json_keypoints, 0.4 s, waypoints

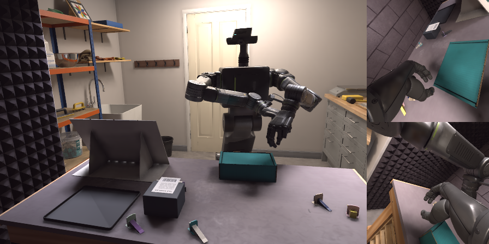R 451 90 1058, 40 23 -89, 71 53 46, 26, tips 15 26 124, 24 68 125, 6 67 126, -10 40 67, -22 39 59. L 617 -9 1061, 0 0 -100, -62 78 0, 21, tips 15 -29 124, 24 -65 125, 6 -65 125, -10 -40 66, -22 -39 59. Base. Camera 1608 -383 1414, -97 0 -24, 1 100 -4
{"right": {"points": [403.4, 62.4, 1164.7, 434.8, 78.0, 1047.7, 467.7, 102.5, 1068.9], "thumb": [15.2, 26.2, 124.2], "index": [23.7, 67.5, 125.1], "middle": [6.1, 67.2, 125.8], "ring": [-10.0, 40.0, 66.5], "little": [-21.5, 39.1, 59.4]}, "left": {"points": [617.7, -8.4, 1180.5, 604.6, 7.4, 1060.5, 629.9, -24.5, 1060.5], "thumb": [15.1, -29.0, 124.1], "index": [24.0, -64.6, 125.5], "middle": [6.1, -64.8, 125.1], "ring": [-9.8, -39.9, 65.8], "little": [-21.5, -39.3, 59.3]}, "base": [0.0, 0.0, 0.000]}

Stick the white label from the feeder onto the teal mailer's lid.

{"right": {"points": [445.6, -79.3, 1143.6, 507.2, -55.6, 1040.8, 533.4, -34.1, 1071.7], "thumb": [15.5, 26.6, 123.9], "middle": [6.1, 67.4, 125.9], "ring": [-10.1, 40.0, 66.1], "little": [-20.5, 39.1, 59.4]}, "left": {"points": [617.7, -11.0, 1180.4, 604.5, 5.2, 1060.5, 630.0, -26.9, 1060.4], "thumb": [15.1, -28.8, 124.1], "index": [23.9, -64.6, 125.1], "middle": [6.4, -65.1, 125.0], "ring": [-9.8, -39.9, 65.9], "little": [-21.4, -39.3, 59.4]}, "base": [0.0, -0.2, 0.001]}
